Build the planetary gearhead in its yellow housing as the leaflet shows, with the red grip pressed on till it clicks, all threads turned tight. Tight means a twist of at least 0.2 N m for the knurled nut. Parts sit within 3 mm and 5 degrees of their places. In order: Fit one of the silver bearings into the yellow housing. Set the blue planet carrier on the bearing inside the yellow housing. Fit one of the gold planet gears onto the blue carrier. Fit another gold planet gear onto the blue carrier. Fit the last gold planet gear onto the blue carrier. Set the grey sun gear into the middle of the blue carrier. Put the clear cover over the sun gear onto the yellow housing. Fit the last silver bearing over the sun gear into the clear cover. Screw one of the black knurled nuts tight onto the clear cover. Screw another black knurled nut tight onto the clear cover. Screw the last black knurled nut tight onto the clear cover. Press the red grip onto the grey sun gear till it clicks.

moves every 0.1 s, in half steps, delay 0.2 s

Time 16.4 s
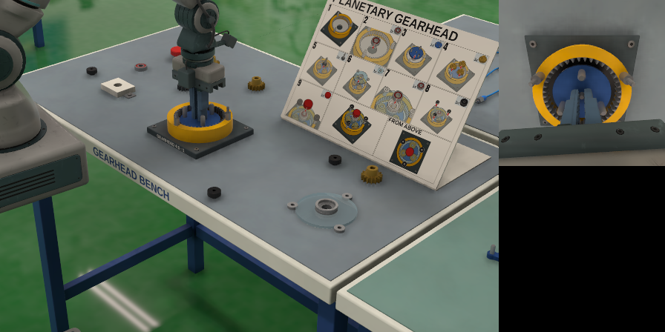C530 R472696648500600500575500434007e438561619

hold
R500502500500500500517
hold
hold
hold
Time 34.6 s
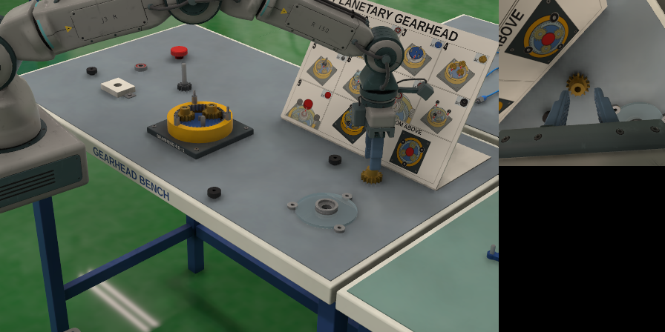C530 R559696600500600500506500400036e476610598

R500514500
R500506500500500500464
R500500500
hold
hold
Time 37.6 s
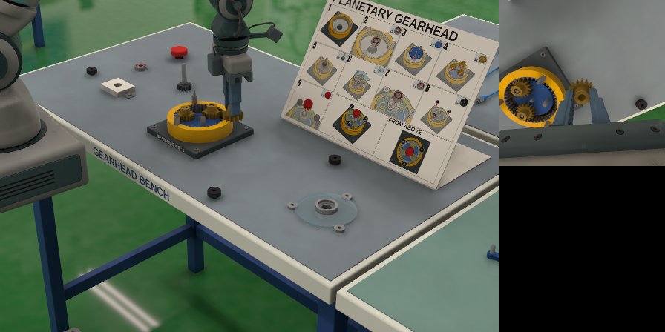C530 R488680627501600500536500407021e432555608

R467528530
R488522511
hold
hold
hold
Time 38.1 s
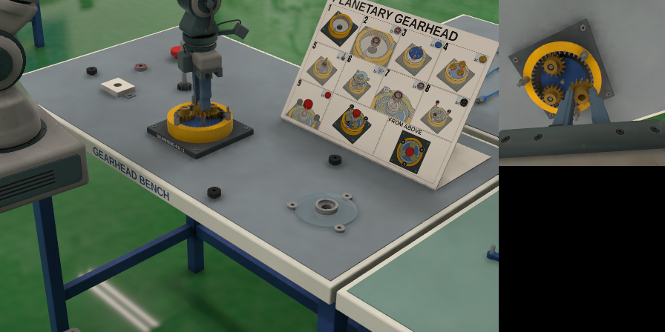C530 R475685639500600500543500410021e429554615

hold
hold
R501504502500502500500
R500510503500504500500
R500514503
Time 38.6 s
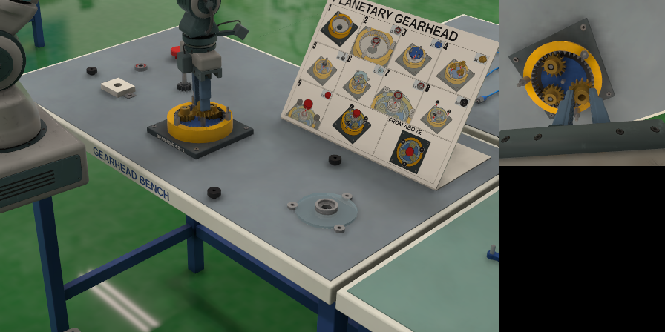C530 R474685639500600500543500410021e429554615

R498514501
R499514498
R499514496
R500516497
R500516497
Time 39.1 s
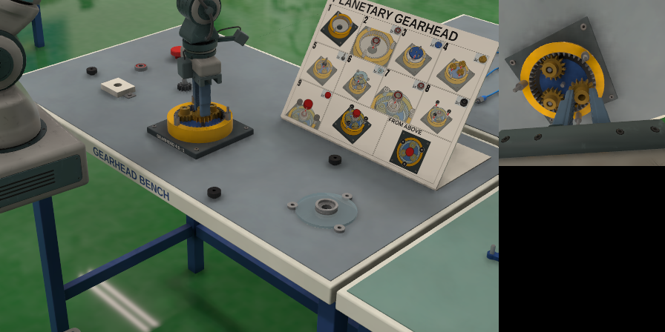C530 R474688640500600500541500409021e431556616

R500518500
R500518500
R500514500
hold
hold
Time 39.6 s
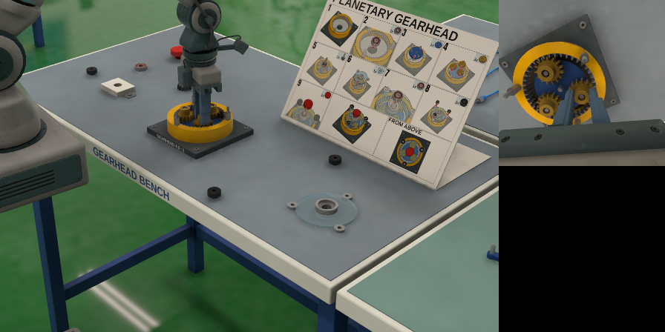C530 R474693639500600500541500409021e434558618

R500502500500500500515
hold
R500500500
hold
hold
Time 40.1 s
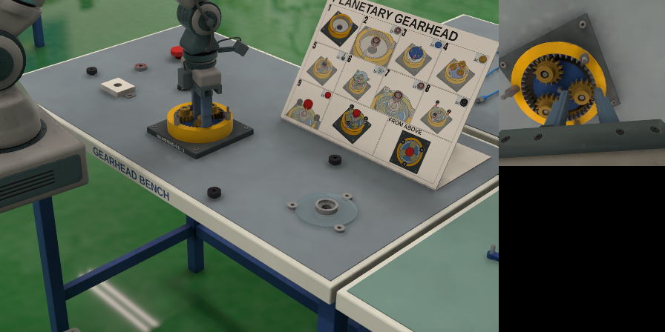C530 R474693639500600500541500409036e435559618

hold
R498484501
R498466507
R492448529500498500500
R485442556500492500500
R475440589500482500500e462482509
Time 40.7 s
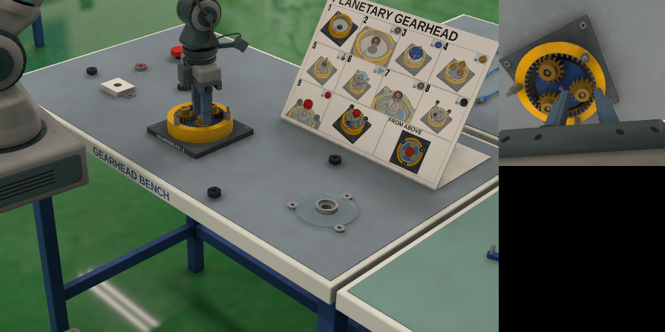C530 R474689640500600500541500409036e431556617

R468444613500472500500
R464458628500466500500
R463474636500464500492
R462492639501464502500
R461506637501464502500
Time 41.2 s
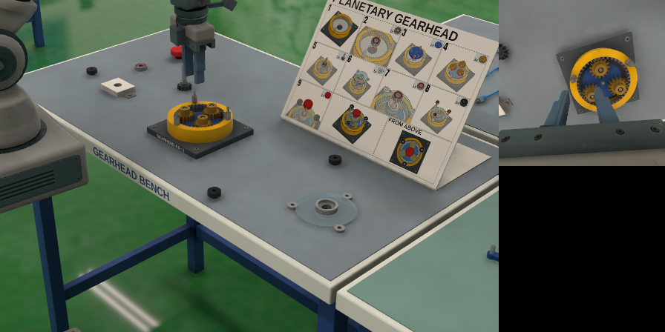C530 R469677662501600500556500417036e424554621

R464522628500466500500
R466534617500470500500
R475536587502480499500
R485530556
R493516528
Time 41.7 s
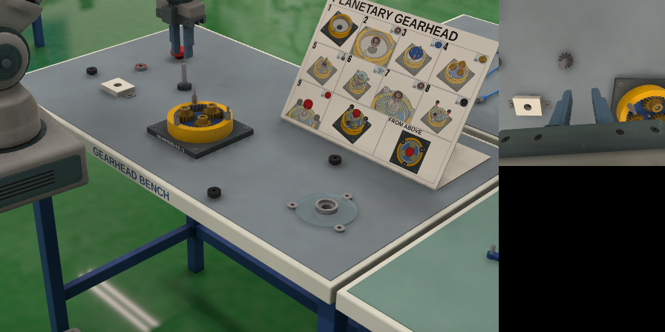C530 R460679695500600499578500438028e427563638

hold
hold
hold
hold
hold
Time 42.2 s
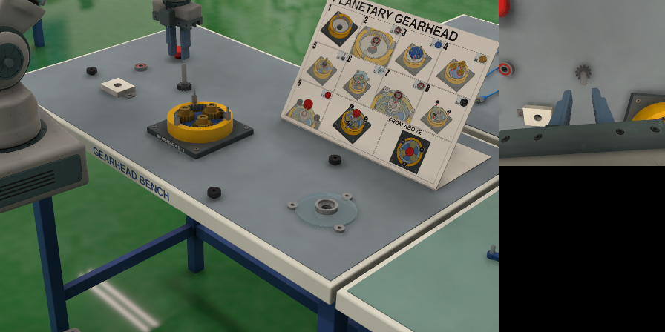C530 R458683703501600500581500441028e428567643

R502500499
hold
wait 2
R506514505
R513530510
R513544510
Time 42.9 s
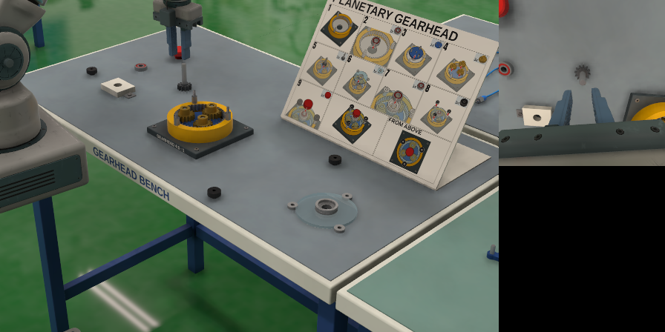C530 R459683703501600500580500441028e428567643

R506546505
R503544500
R500538500
R500524500
R500508500500500500472
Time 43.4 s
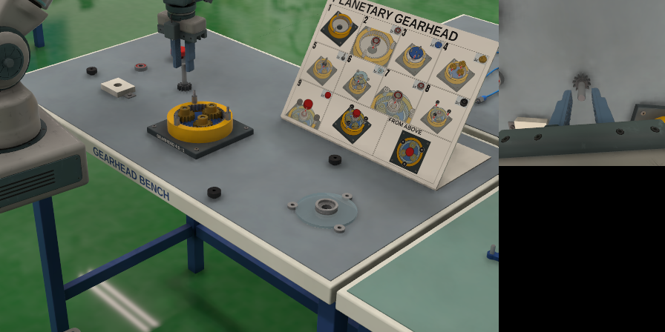C530 R461692704500600500581500441028e432573648

R500500500
hold
hold
hold
hold
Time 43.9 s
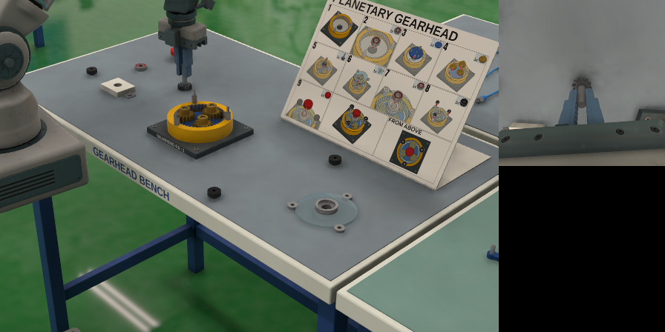C530 R461696704501600500580500441011e432574649

R501486492
R504470479
R512448453500506500500
R518432428500514500500
R523422407500522500500
R525422393498526501500
R527430384498528501500
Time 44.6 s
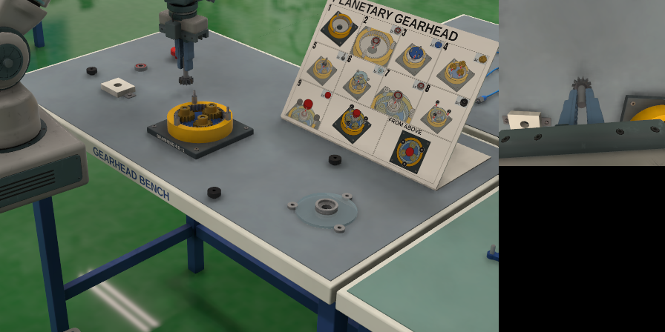C530 R463687696501600500578500437011e430567641

R529442380498528501500
R530466374500530500500
R530492374500530500500
R528528388500526500500
R524554409498518501500
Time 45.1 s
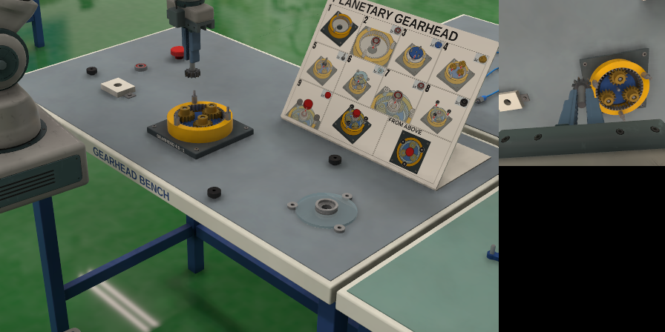C530 R468671668500600500561500421011e423553622

R515562444498510501500
R508548471
R501526492
hold
R500500500
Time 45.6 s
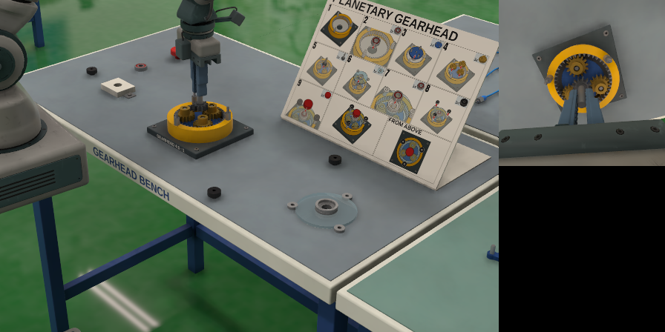C530 R473682648500600500549500413011e428554617

hold
hold
R500504500500504500500
R499510498500506500500
R499516498
R500516500
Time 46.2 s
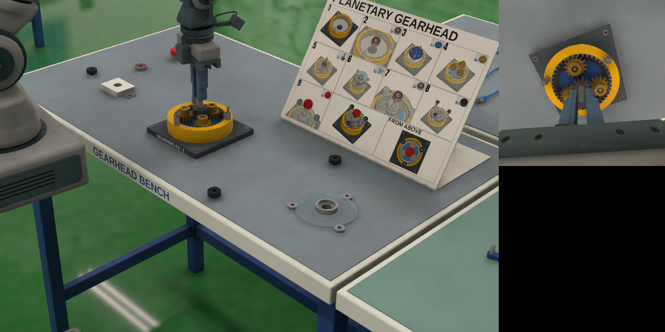C530 R473683648500600500548500413011e429555618

R500516500
R500518500
hold
hold
hold
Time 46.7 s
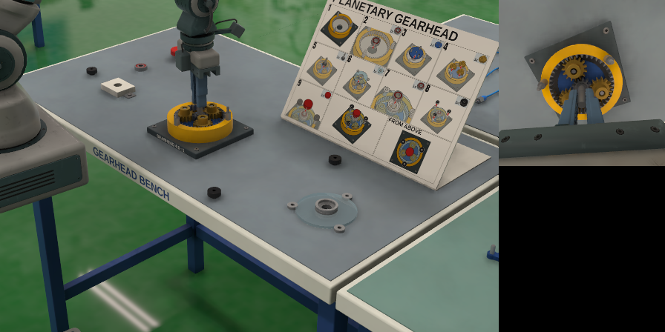C530 R473688648500600500547500412011e431557619

R500504500500502500517
hold
R500504500500500500500
hold
hold
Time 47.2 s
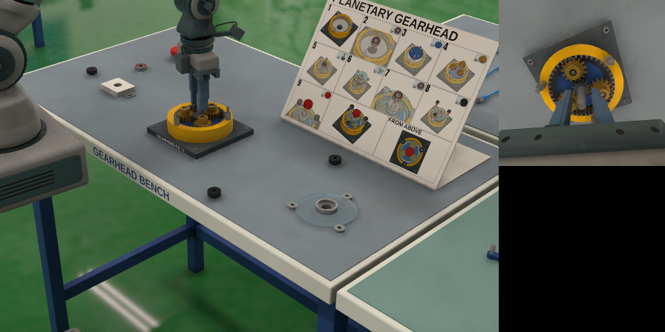C530 R473689648500600500546500411028e431557620

hold
R500478500
R503456498
R510434487500502500500
R524432469500506500500
R551448441500516500500
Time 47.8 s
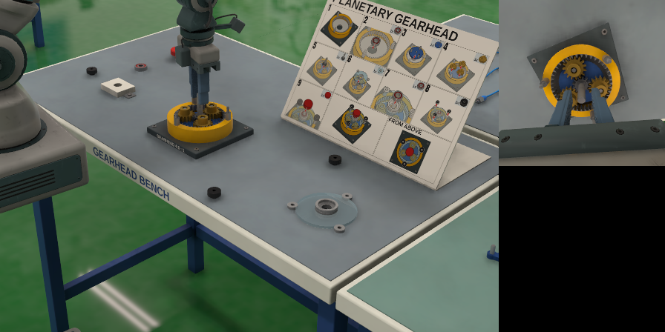C530 R473681647500600500546500411028e427554617

R573472414500524500500
R587496399500526500500
R591510395500524500528
R590518397500522500500
R587524396500520500500
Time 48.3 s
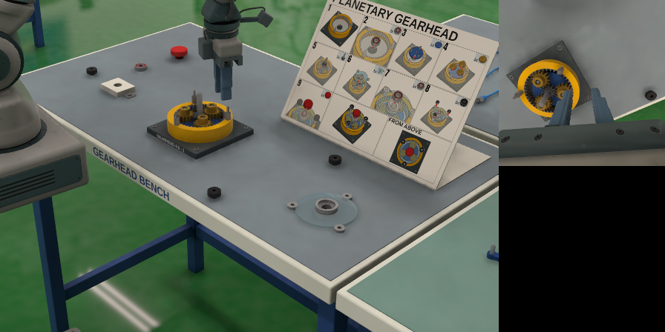C530 R490675627500600500530500405030e431554608

R585528397500520500500e564538459
R587530399500520500500
R588532398499520498500
R587534399499520498500
R585536400499522498500
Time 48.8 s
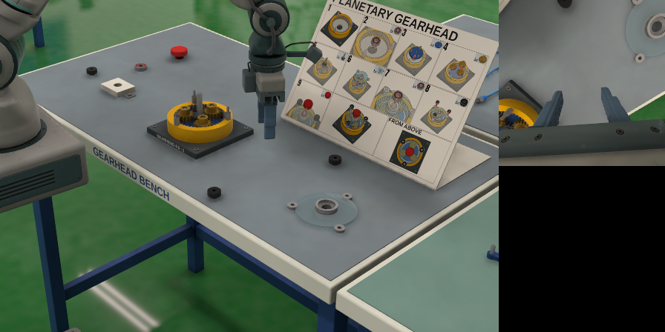C530 R509681603500600501514501401056e443561600

R583540401500522500500
R580542407500524500500
R571542416499522498500
R554536439499516498500
R534528462499510498500
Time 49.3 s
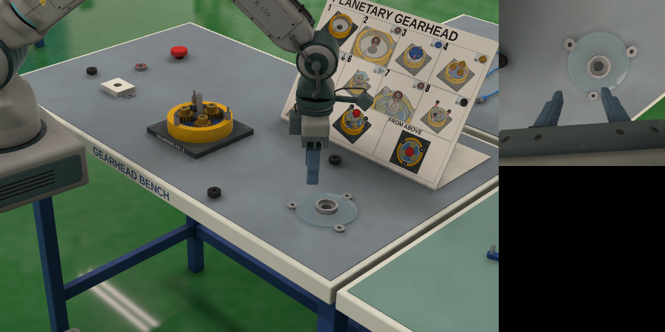C530 R529691578499600500495500400056e459577589

R515514484
R505504494
hold
hold
hold
R498500501
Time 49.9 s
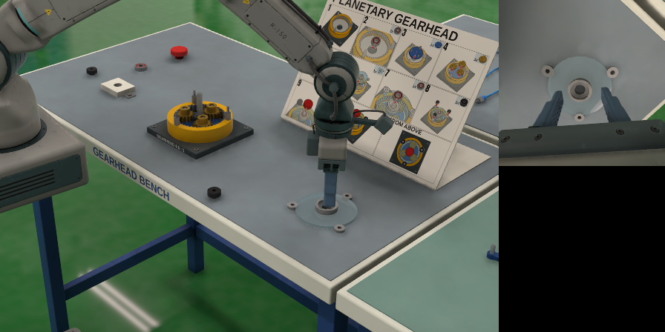C530 R535695571500600500489500401056e465586585

R497508502
R494522505
R494534505
R496538505
R498528501
R500514500
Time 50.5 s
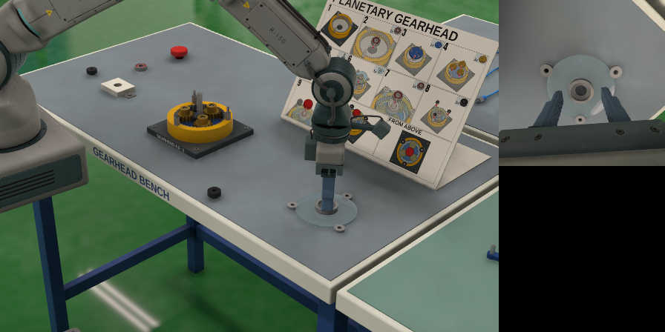C530 R535699572500600500489500401056e466587585

R500504500502500499460
R500500500502500499460
R500498500500500500460
hold
R500500500
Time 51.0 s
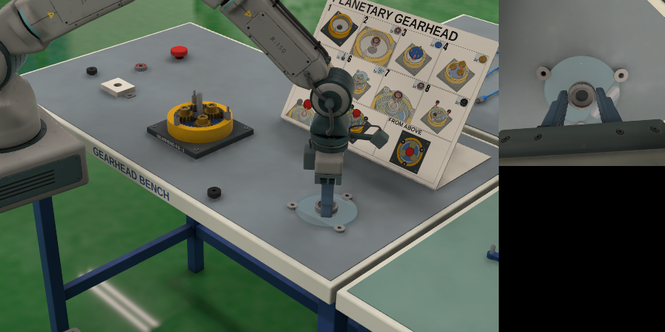C530 R534703572501600500489500401041e467589585

hold
hold
hold
R493484508
R483468521500498500500
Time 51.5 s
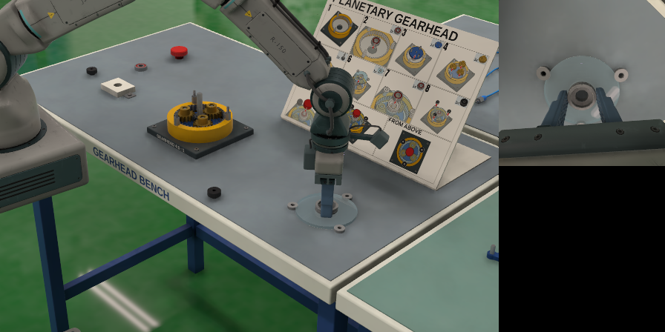C530 R534703572500600500489500401041e467589585

R463446543500492500500
R442434566500482500500
R428428587500470500500
R420432596500460500500
R415438603500456503500
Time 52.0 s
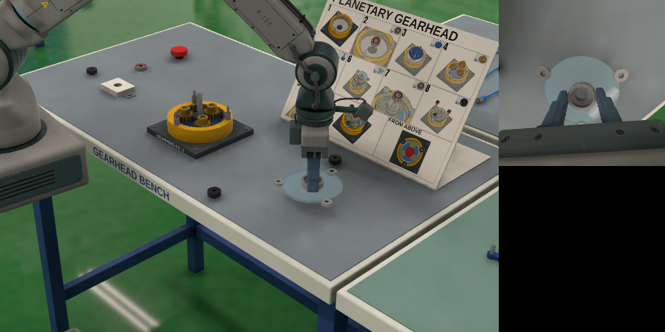C530 R526692582501600500497500400041e460579589

R412444602500456503500
R410450606501456502500
R410456606500456500500
R408462607500456500500
R408470610500454500500
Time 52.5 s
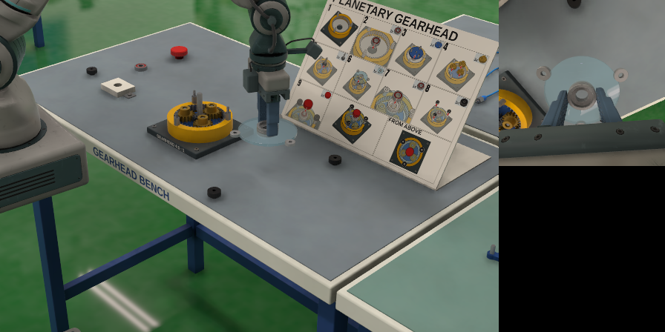C530 R505678608500600500534500406041e443561599

R408478610501452502500
R408488610500452503500
R411500605500458503500
R419512595500466500500
R441522568500480500500
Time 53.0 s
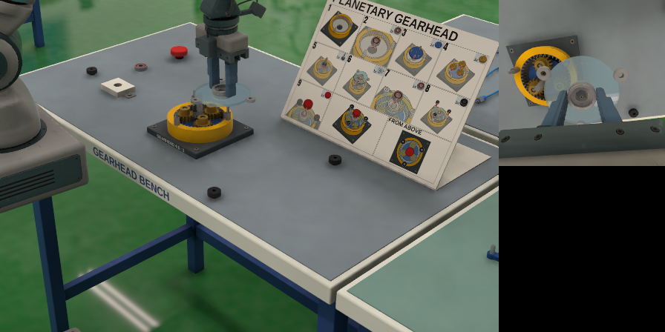C530 R481673638500600500570500429041e426552608

R466524541
R488516517
hold
hold
R500508500
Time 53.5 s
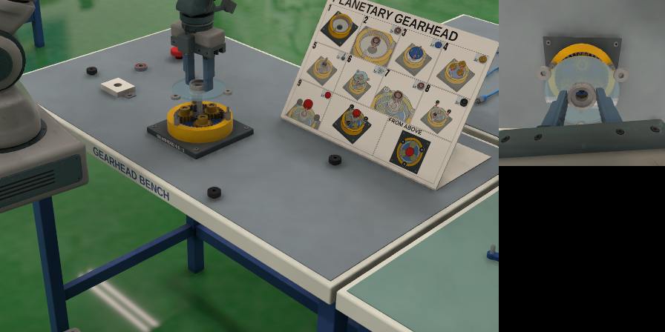C530 R473677648500600500577500436041e426552613

R500520500
R500530500
R500532500
R500526500
R500520500
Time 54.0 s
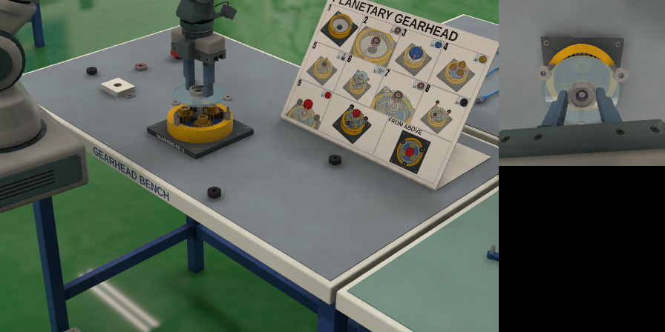C530 R473682648500600500576500435041e429554615

R500516500
R500514500
R500516500
R499518498
hold
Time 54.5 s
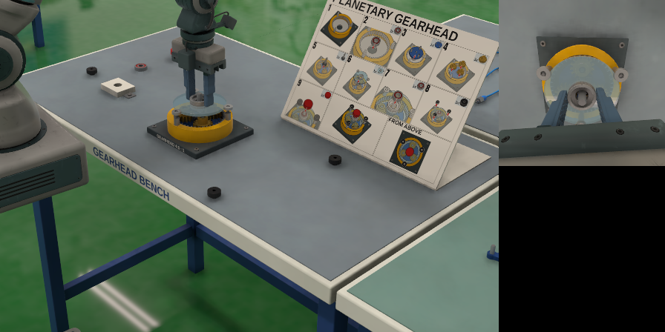C530 R473686648500600500576500436041e432556617

R500504500
hold
hold
R500502500500500500515
hold
hold
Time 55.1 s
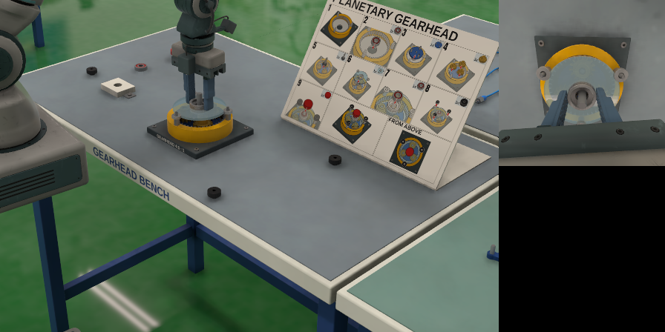C530 R473688648500600500576500436041e433557617

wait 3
R501480502
R496456508
R481436537502496499500
R462436569500490500500
R446456601500486500500e469490521
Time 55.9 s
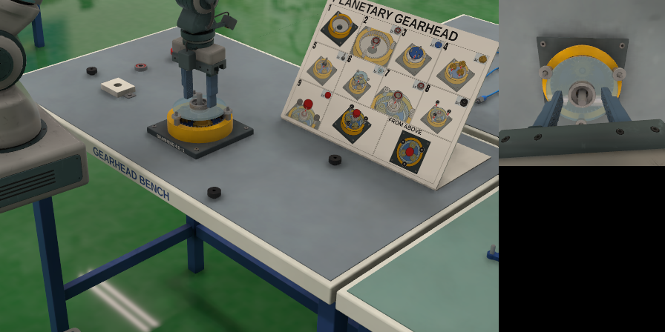C530 R473684648500600500576500435056e430555616

R438480620500486500500
R434504625500486500500
R433516626500486500490
R433524626501488502500
R433528624501488502500
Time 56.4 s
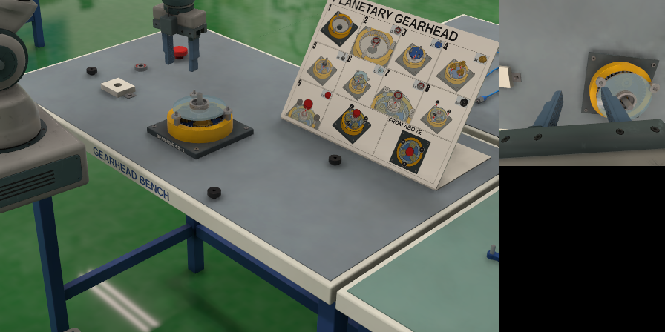C530 R459676676500600500583499445056e423555627

R435536622500488500500
R435540622500488500500
R436542621502488499500
R438544617503488500500
R439548612503486500500
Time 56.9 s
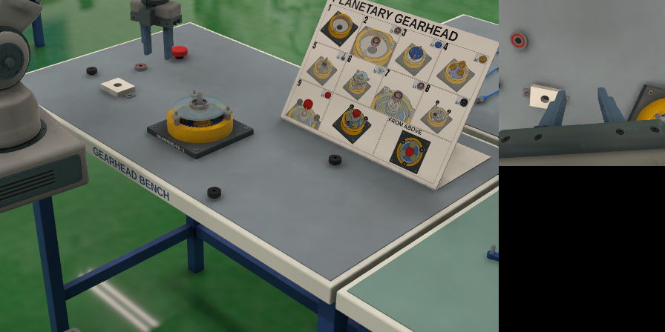C530 R443684707500600499589500454046e423567648

R445550602500486500500
R460542576500490500500
R475532549
R490516523503498500500
hold
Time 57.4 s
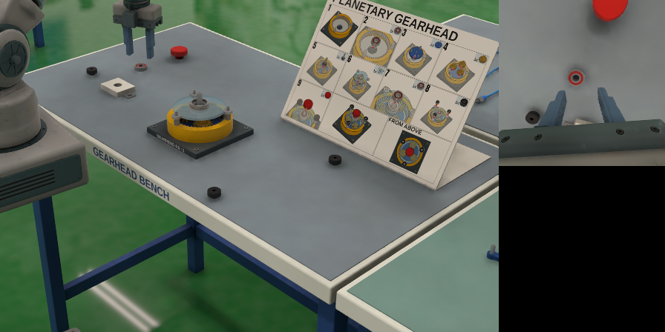C530 R431695730500600499593500463046e420580664

hold
hold
hold
R506514498
R512526499
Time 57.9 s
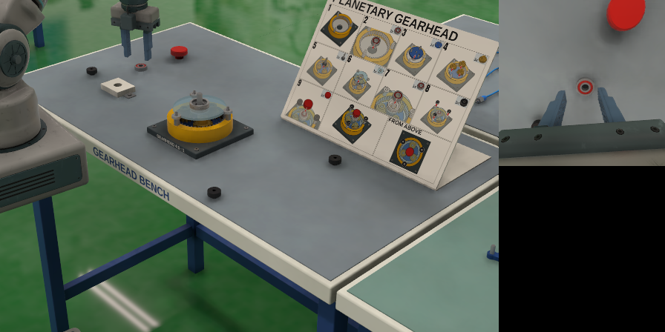C530 R430697733500600500593500463046e419583666

R512532499
R506528501
R500516500
R499508498500500500460
R502500499500500500460
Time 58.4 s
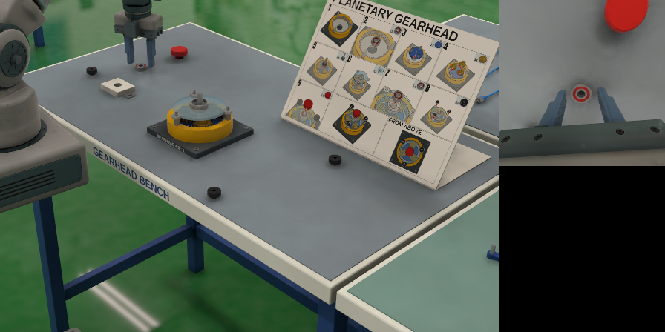C530 R432702733500600500593500463046e421586667

R502500499500500500460
R500500500500500500490
R499500498500500500490
R499500498500500500490
hold
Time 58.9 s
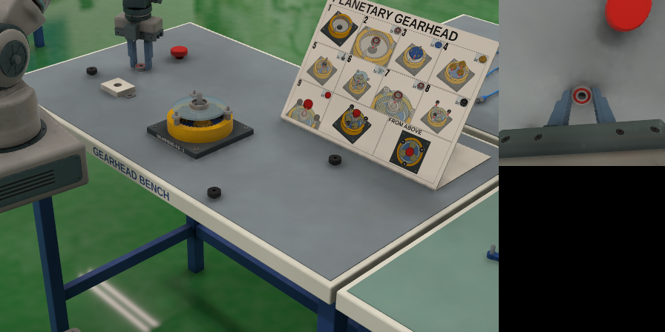C530 R432703733500600500593500463031e421587668

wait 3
R506488491
R513474478
R527456449500506500500
R539448420500514500500
R551442398500522500500
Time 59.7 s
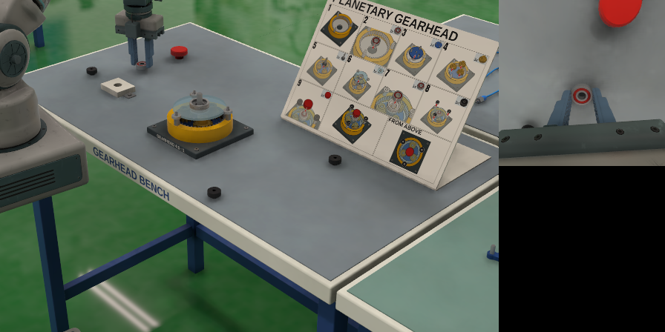C530 R434699729500600500593500463031e422582664

R558442388498528501500
R560442384498530501500
R559446382498530501500
R559448382499528498500
R560452381499528498500
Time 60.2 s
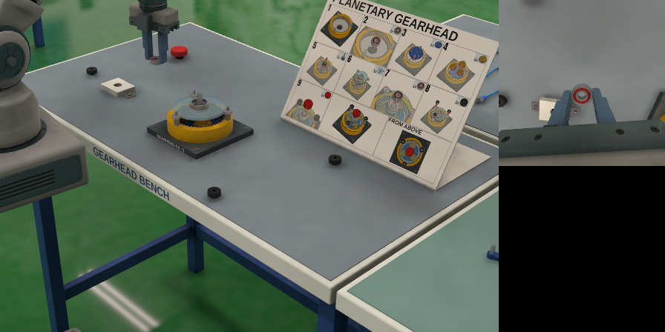C530 R446686704500600501583500445031e423567648

R562458380498530501500
R562462377498530501500
R562470377500532500500
R561478378500532500500
R559494382500528500500
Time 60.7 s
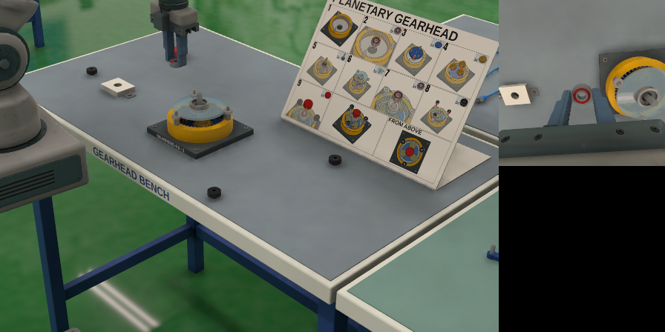C530 R461675671500600501564500424031e421553624

R555508393498522501500
R539518423497512500500
R523522455
R509516483
R504506495500500500500
